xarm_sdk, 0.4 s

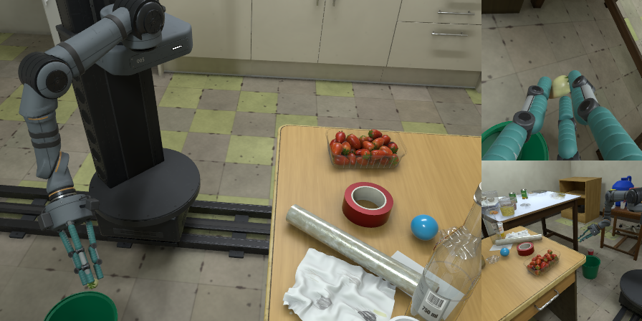R 484 -429 506, 75 -19 -64, 58 -28 76, 26. Base. Camera 1199 -597 1386, -57 53 -63, 68 73 0
arm.set_servo_cartesian([483.5, -428.6, 505.5, 129.7, -6.0, 71.0])
arm.set_gripper_position(173)
base.move(0.0, 0.0, 0.0)

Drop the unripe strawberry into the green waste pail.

arm.set_servo_cartesian([464.0, -442.3, 419.7, 129.7, -10.6, 56.5])
arm.set_gripper_position(137)
